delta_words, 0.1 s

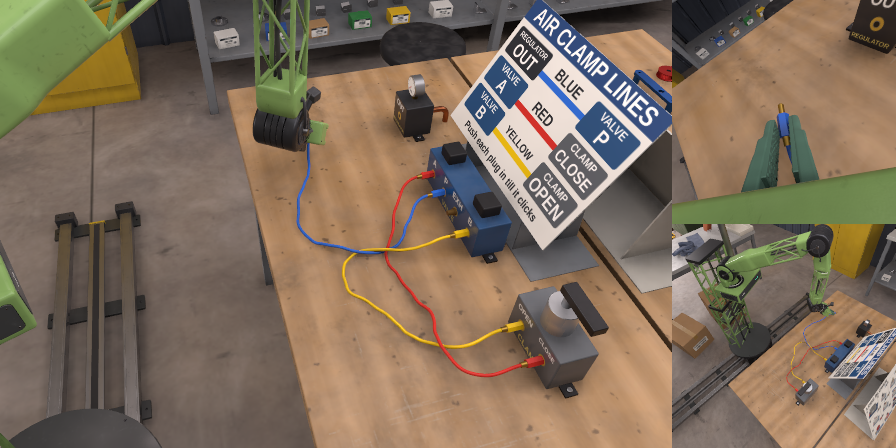R -51 837 1079, 22 64 74, 96 1 -29, 14. Base. Camera 886, 0 73 68, 100 0 0

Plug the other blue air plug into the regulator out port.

R right 24 up 22 away 12 cw 12 close 14 B500500500
